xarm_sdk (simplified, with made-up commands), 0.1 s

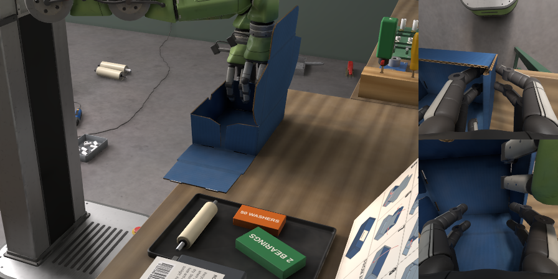R 553 60 844, 2 0 -100, 5 100 1, 75, tips 18 -44 147, 18 46 146, -18 44 147, -18 -44 147. L 477 122 790, 1 -20 -98, 1 98 -20, 4, tips 18 18 144, 18 -2 144, -18 -3 143, -18 17 144. Base. Camera 933 -1233 1409, -33 82 -46, 93 38 1
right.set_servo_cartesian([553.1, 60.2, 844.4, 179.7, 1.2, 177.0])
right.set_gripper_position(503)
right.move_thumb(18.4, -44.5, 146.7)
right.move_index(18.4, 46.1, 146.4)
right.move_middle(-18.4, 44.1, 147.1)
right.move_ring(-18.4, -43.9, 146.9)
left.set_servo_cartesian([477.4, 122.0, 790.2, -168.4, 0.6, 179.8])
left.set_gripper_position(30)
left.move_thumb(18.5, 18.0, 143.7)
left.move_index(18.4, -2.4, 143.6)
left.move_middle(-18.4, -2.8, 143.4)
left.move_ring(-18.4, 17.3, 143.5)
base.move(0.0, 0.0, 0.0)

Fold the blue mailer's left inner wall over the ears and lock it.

right.set_servo_cartesian([554.3, 68.5, 856.7, 179.8, 1.0, 177.0])
right.set_gripper_position(494)
right.move_thumb(18.4, -44.6, 146.3)
right.move_index(18.4, 44.5, 146.4)
right.move_middle(-18.4, 44.5, 147.3)
right.move_ring(-18.4, -43.6, 146.5)
left.set_servo_cartesian([476.1, 121.5, 783.3, -168.1, 0.2, 179.6])
left.set_gripper_position(0)
left.move_thumb(18.5, 12.1, 141.4)
left.move_index(18.4, 11.7, 135.9)
left.move_middle(-18.4, 11.7, 135.5)
left.move_ring(-18.4, 3.7, 139.3)
